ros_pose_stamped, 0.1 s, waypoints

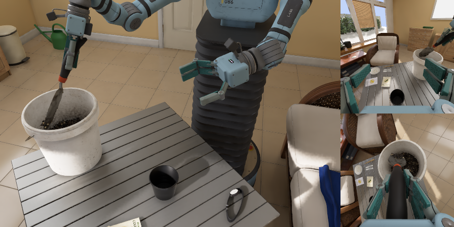R 526 -489 384, 42 -18 -89, -81 -52 -28, 30. L 610 -77 415, 55 -79 -25, -82 -57 1, 120. Camera 1184 36 806, -74 -22 -63, -27 96 -1
right_pose: {position: {x: 0.5258, y: -0.4887, z: 0.3837}, orientation: {x: -0.840, y: 0.491, z: -0.230, w: 0.030}}
right_gripper: {position: 0.0297}
left_pose: {position: {x: 0.6104, y: -0.0767, z: 0.4148}, orientation: {x: 0.702, y: -0.363, z: 0.543, w: 0.285}}
left_gripper: {position: 0.1200}

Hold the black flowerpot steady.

right_pose: {position: {x: 0.5213, y: -0.5024, z: 0.4217}, orientation: {x: -0.816, y: 0.527, z: -0.218, w: 0.092}}
right_gripper: {position: 0.0013}
left_pose: {position: {x: 0.6104, y: -0.0766, z: 0.4148}, orientation: {x: 0.700, y: -0.366, z: 0.544, w: 0.283}}
